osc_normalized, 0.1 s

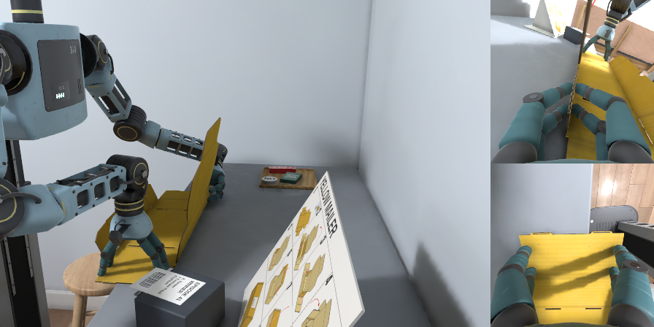R 284 -127 15, 0 0 -100, -100 6 0, 112, tips 19 -66 131, 19 66 131, -19 66 131, -19 -66 132. L 394 266 43, -1 -96 -28, -95 -9 30, 0, tips 18 10 128, 19 -5 129, -19 -10 129, -19 5 130. Base. Camera 563 -949 501, -4 96 -28, 100 5 0

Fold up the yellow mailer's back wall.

[0.000, 0.000, 0.000, 0.000, 0.000, 0.000, -0.82, 0.000, 0.000, 0.000, 0.000, 0.000, 0.000, 0.000, 0.000, 0.000, 0.000, 0.000, 0.000, 0.002, 0.004, 0.000, 0.000, 0.000, 0.000, 0.92, 0.000, 0.014, 0.001, 0.000, -0.015, 0.000, 0.000, -0.015, 0.002, 0.000, 0.015, 0.002, 0.000, 0.000, 0.000]
